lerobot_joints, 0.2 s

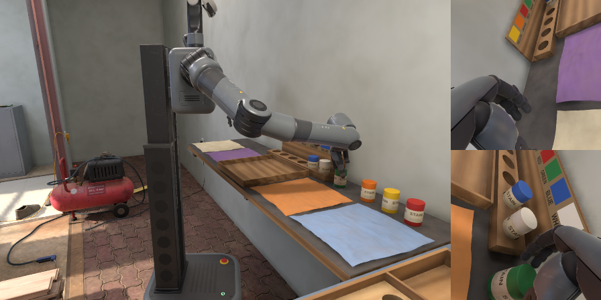R joints 36 48 -42 71 -88 51 103, 611 -171 865, 25 -6 -97, 20 98 -1, 64, tips 17 7 124, 27 87 125, 6 87 125, -13 40 67. L joints 42 141 -120 126 27 29 27, 220 519 936, 5 8 -100, -89 46 -1, 54, tips 17 -12 124, 27 -82 125, 6 -82 125, -13 -40 67. Torso joints 710. Base. Camera 190 -1204 1218, -2 97 -25, 100 2 -1
{"right_j1.pos": 35.6, "right_j2.pos": 48.1, "right_j3.pos": -42.2, "right_j4.pos": 70.9, "right_j5.pos": -88.1, "right_j6.pos": 51.3, "right_j7.pos": 102.7, "right_grip.pos": 66, "right_thumb_x.pos": 17.1, "right_thumb_y.pos": 6.7, "right_thumb_z.pos": 123.8, "right_index_x.pos": 27.2, "right_index_y.pos": 86.7, "right_index_z.pos": 124.8, "right_middle_x.pos": 5.6, "right_middle_y.pos": 86.9, "right_middle_z.pos": 124.6, "right_ring_x.pos": -13.1, "right_ring_y.pos": 40.0, "right_ring_z.pos": 67.1, "left_j1.pos": 42.3, "left_j2.pos": 140.8, "left_j3.pos": -119.6, "left_j4.pos": 125.9, "left_j5.pos": 26.6, "left_j6.pos": 28.5, "left_j7.pos": 27.3, "left_grip.pos": 56, "left_thumb_x.pos": 16.9, "left_thumb_y.pos": -11.5, "left_thumb_z.pos": 123.9, "left_index_x.pos": 26.7, "left_index_y.pos": -81.9, "left_index_z.pos": 125.2, "left_middle_x.pos": 5.6, "left_middle_y.pos": -81.8, "left_middle_z.pos": 124.9, "left_ring_x.pos": -13.1, "left_ring_y.pos": -40.4, "left_ring_z.pos": 66.6, "t1.pos": 709.8, "forward.pos": 0.0, "left.pos": 0.0, "turn_left.pos": 0.0}

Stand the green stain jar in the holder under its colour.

{"right_j1.pos": 35.6, "right_j2.pos": 47.9, "right_j3.pos": -42.3, "right_j4.pos": 70.7, "right_j5.pos": -88.1, "right_j6.pos": 51.1, "right_j7.pos": 102.6, "right_grip.pos": 66, "right_thumb_x.pos": 17.1, "right_thumb_y.pos": 6.4, "right_thumb_z.pos": 123.8, "right_index_x.pos": 27.3, "right_index_y.pos": 85.9, "right_index_z.pos": 124.8, "right_middle_x.pos": 5.6, "right_middle_y.pos": 86.7, "right_middle_z.pos": 124.6, "right_ring_x.pos": -13.1, "right_ring_y.pos": 40.0, "right_ring_z.pos": 67.2, "left_j1.pos": 42.3, "left_j2.pos": 140.8, "left_j3.pos": -119.6, "left_j4.pos": 125.9, "left_j5.pos": 26.6, "left_j6.pos": 28.5, "left_j7.pos": 27.3, "left_grip.pos": 56, "left_thumb_x.pos": 16.9, "left_thumb_y.pos": -11.8, "left_thumb_z.pos": 123.9, "left_index_x.pos": 27.0, "left_index_y.pos": -82.5, "left_index_z.pos": 125.2, "left_middle_x.pos": 5.6, "left_middle_y.pos": -81.9, "left_middle_z.pos": 124.9, "left_ring_x.pos": -13.1, "left_ring_y.pos": -40.5, "left_ring_z.pos": 66.6, "t1.pos": 709.8, "forward.pos": -0.2, "left.pos": 0.0, "turn_left.pos": 0.0}
